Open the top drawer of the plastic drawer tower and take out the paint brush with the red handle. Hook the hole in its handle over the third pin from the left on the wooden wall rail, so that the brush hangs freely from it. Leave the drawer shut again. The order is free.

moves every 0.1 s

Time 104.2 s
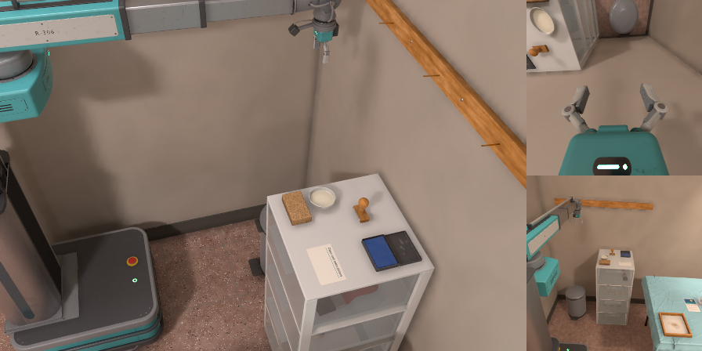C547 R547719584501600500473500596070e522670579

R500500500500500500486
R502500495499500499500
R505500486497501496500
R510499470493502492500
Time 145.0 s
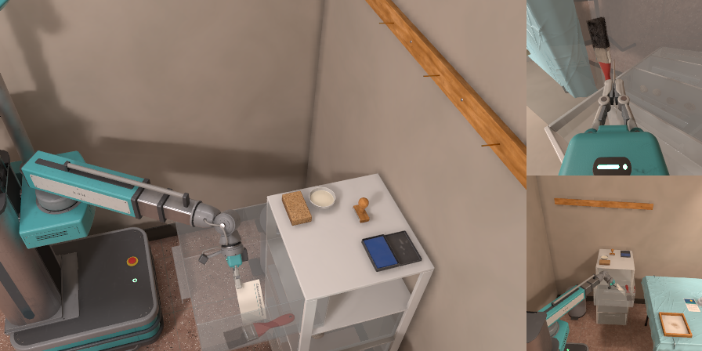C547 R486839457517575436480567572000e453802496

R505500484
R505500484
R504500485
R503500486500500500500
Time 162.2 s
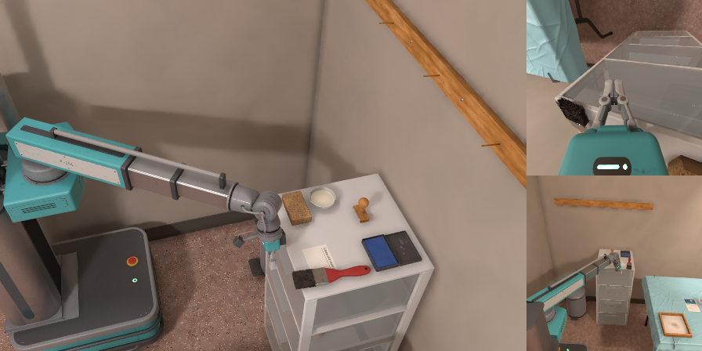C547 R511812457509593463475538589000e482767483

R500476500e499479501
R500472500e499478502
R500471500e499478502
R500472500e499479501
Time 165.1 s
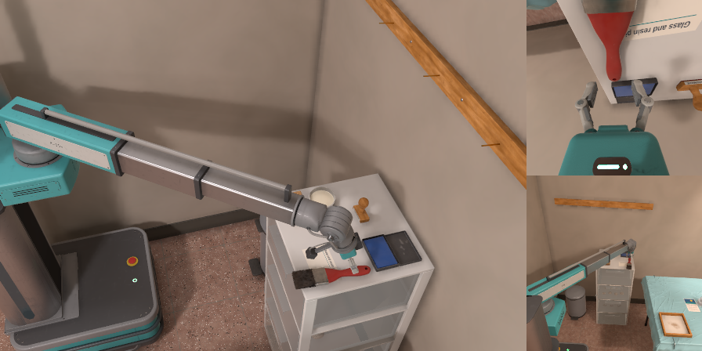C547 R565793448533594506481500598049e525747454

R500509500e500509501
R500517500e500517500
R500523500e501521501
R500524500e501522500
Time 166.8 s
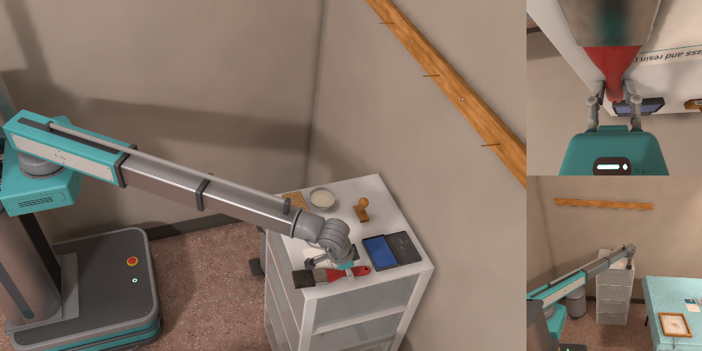C547 R564806448533594506481500598026e525760454

R500500501
hold
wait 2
R500496501e500496500
R500491501e500491500
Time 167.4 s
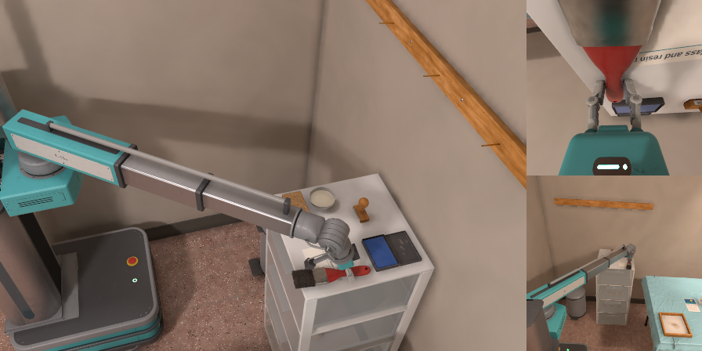C547 R564805448533594506481500598026e525759454

R500485500e500486500
R500481500e500482500
R500477500e499479500
R499473500e497478500
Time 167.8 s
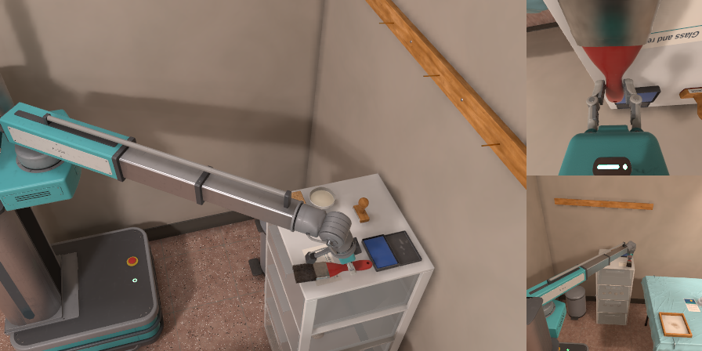C547 R565797448534594506481500598026e525752454

R499472500e497478500
R500472500e498478500
R500471500e499478500
R500472500e499479500
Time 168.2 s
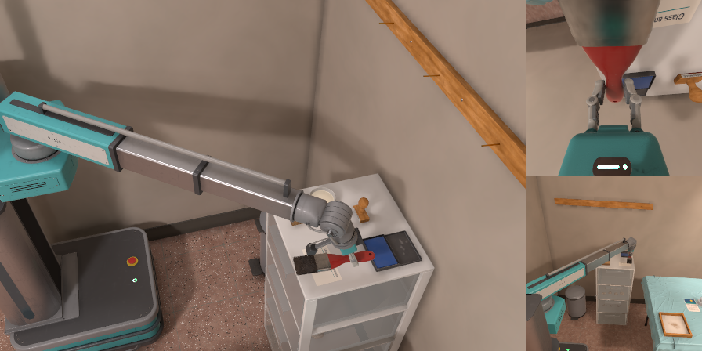C547 R564787448535593507481500598026e524741454

R500473500e500479500
R500473500e500479500
R500472500e499479500
R499472500e499479500
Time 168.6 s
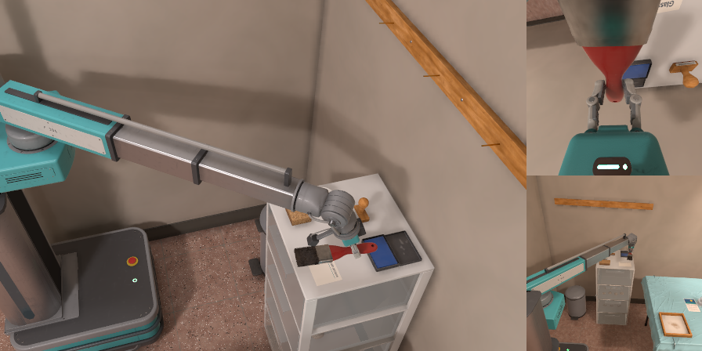C547 R565777448535594507481500598026e524731454

R499472500e499479500
R500473500e500478500
R500473500e500479500
R500473500e500479500
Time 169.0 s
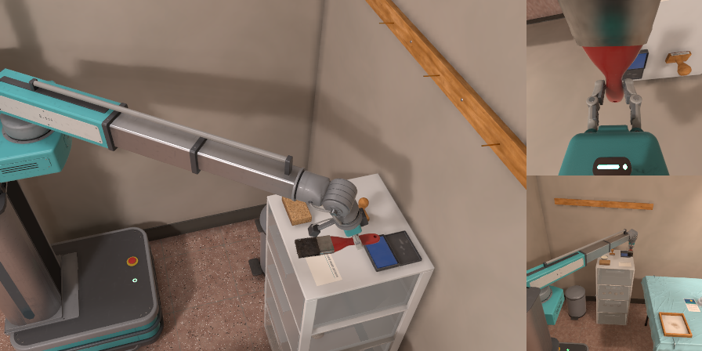C547 R564768448535594507481500598026e524721454

R500472500e499478500
R500472500e499479500
R500472500e499479500
R500473500e500479500
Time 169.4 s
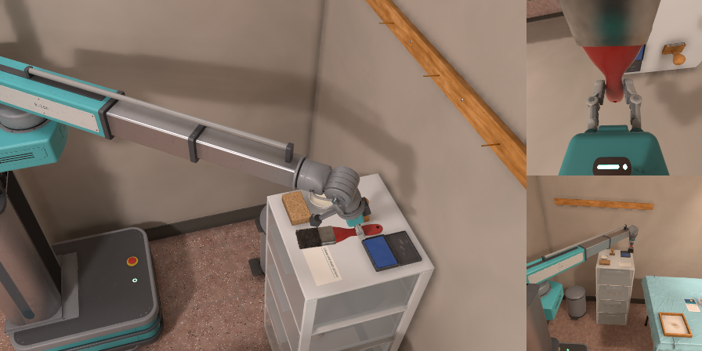C547 R565757448535593507481500598026e524711454

R500476500e501478501
R500482500e502481501
R500489500e501489501
R500496500
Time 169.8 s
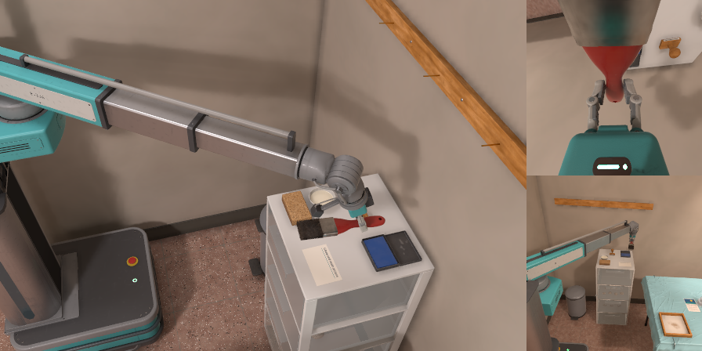C547 R565749448533594506481500598026e525704454

R499499500
hold
hold
hold
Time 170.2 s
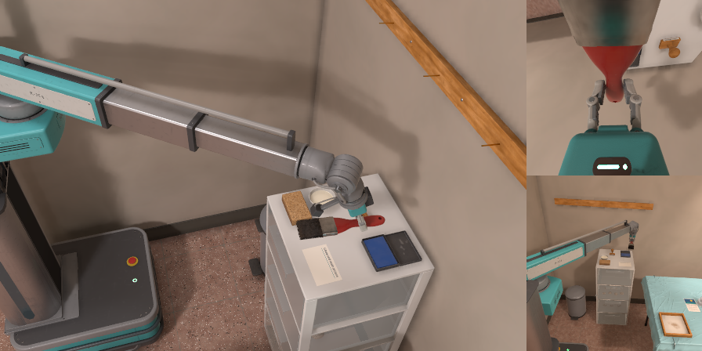C547 R564749448533594506481500598026e525703454

R504498502500500497500
R509496504501500494500
R515492508503500489500
R521487512504499484500
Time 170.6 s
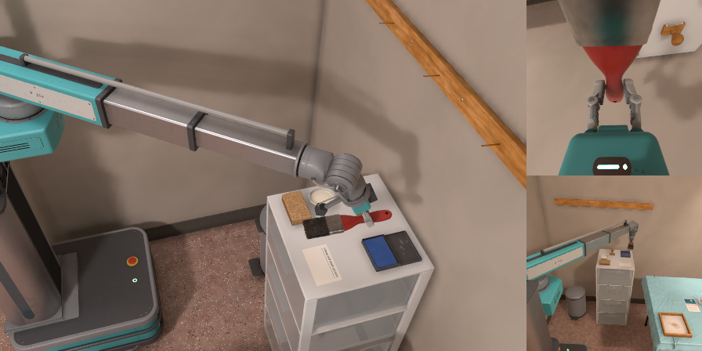C547 R568748450542590508481500598026e524703455

R524483514505499481500
R525479515505499479500
R524476515505499478500
R522473515505499478500
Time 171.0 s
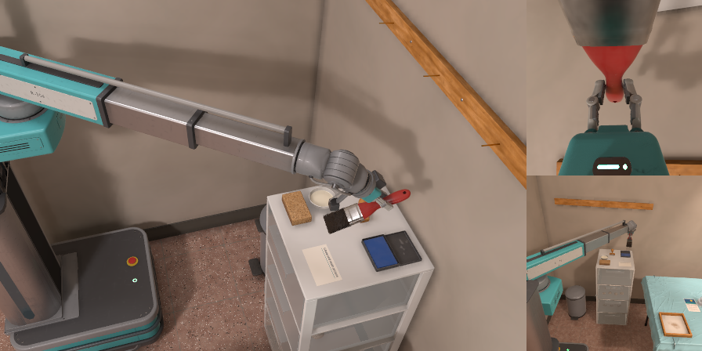C547 R580737457570570516479499598026e523703458

R519470514505499478500
R517468514505499478500
R514467514505498478500
R512465513505498478500
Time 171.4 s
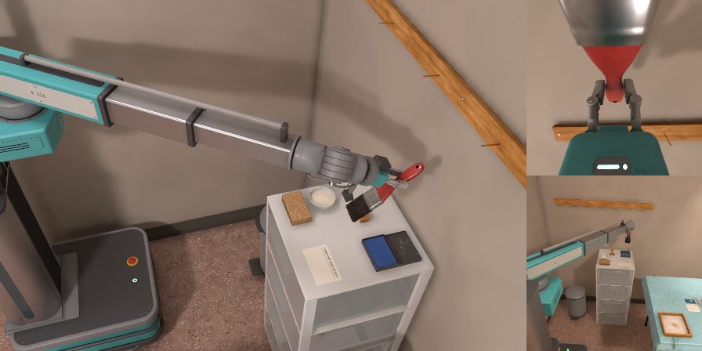C547 R588724463588542522476499597026e521703461

R509464512505499478500
R506463511505499478500
R502462510505499478500
R499462509505499478500
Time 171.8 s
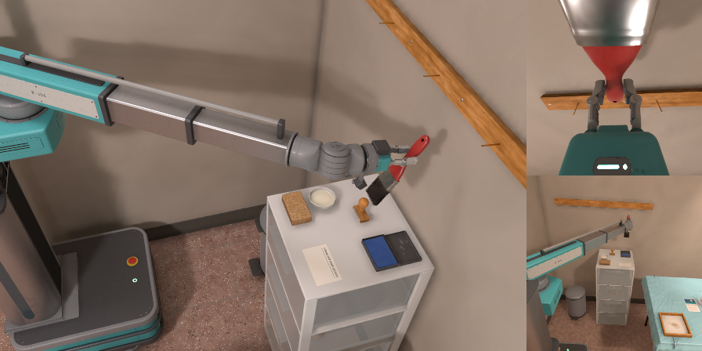C547 R590710468596514525475499597026e519703464

R497462509505499478500
R495463508505499479500
R492465507505499480500
R491468506504499481500
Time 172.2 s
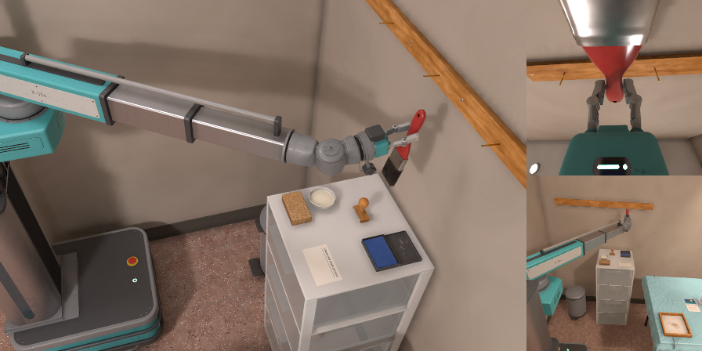C547 R588695471595483525474500597026e517703467

R492475504503499486500
R494484502502499491500
R497492501501500495500
hold
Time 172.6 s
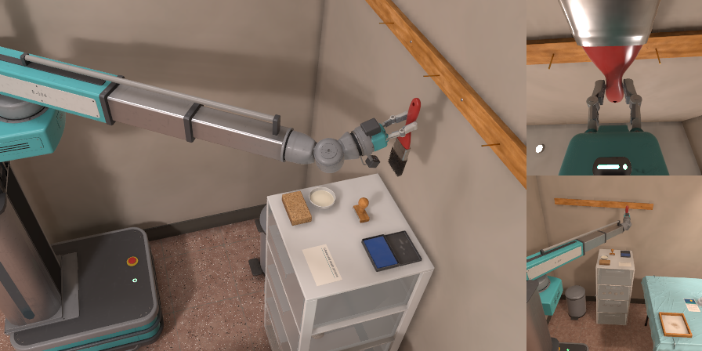C547 R585688472592468525474501597026e517703468

R500499501
hold
hold
R501499504
R502499510500499499500
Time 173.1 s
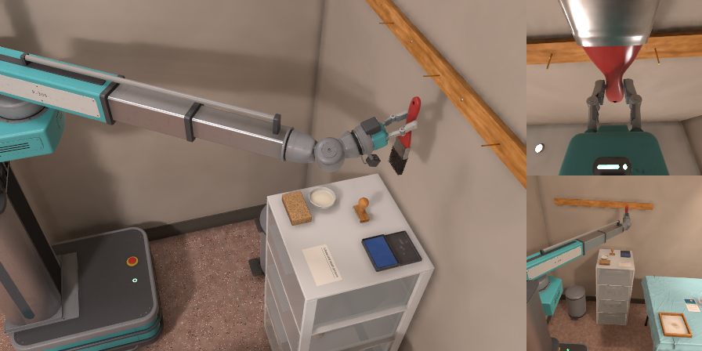C547 R586688473591468525474501596026e517703469

R505498517
R506497523501500499500
R506497526501500498500
R506497525
